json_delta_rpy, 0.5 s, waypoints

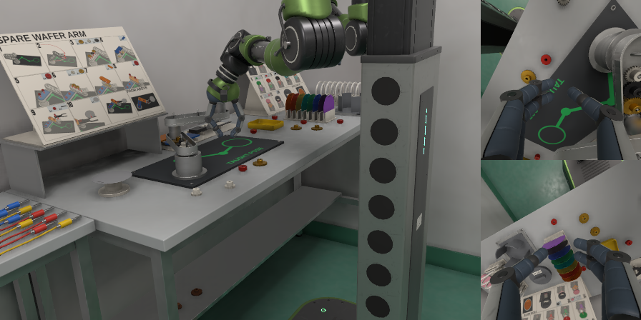R 260 -460 232, 0 0 -100, 36 93 0, 39, tips 0 -29 145, 12 28 146, -12 28 147. L 316 138 103, -2 0 -100, 84 54 -2, 19, tips 0 19 145, 12 -18 147, -12 -17 147. Base. Camera -429 1112 403, 56 -77 -30, -82 -57 -6

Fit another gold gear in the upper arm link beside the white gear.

{"right": {"position": {"x": 0.1, "y": -0.2, "z": -0.1}, "thumb": {"thumb_x": 0.0, "thumb_y": -0.1, "thumb_z": 0.0}, "index": {"index_x": 0.0, "index_y": 0.0, "index_z": -0.1}, "middle": {"middle_x": 0.0, "middle_y": 0.1, "middle_z": -0.1}}, "left": {"position": {"x": -60.0, "y": -64.6, "z": -43.3}, "rotation": {"roll": 0.4, "pitch": -1.0, "yaw": -22.9}, "thumb": {"thumb_x": 0.0, "thumb_y": 0.1, "thumb_z": 0.4}, "index": {"index_x": 0.0, "index_y": -0.4, "index_z": 0.4}, "middle": {"middle_x": 0.0, "middle_y": -0.4, "middle_z": 0.0}}, "base": {"forward": 0.1, "left": 0.0, "turn_left": 0.0}}
